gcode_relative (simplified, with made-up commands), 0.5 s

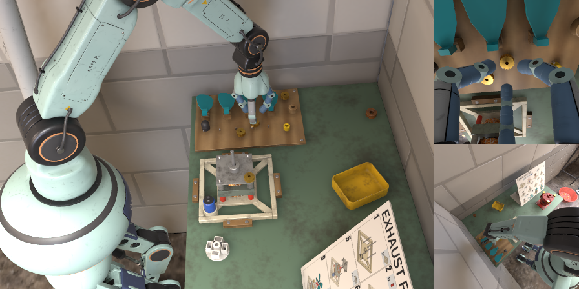R 447 116 53, 1 -1 -100, 64 -77 1, 34, tips 0 -25 147, 21 12 147, -22 13 146. Base. Camera 215 -779 1035, 8 64 -77, 96 -25 -10

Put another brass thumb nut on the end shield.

G91 G1 X0.6 Y-1.0 Z-15.7 A0.7 B0.1 C-0.5 S33.7
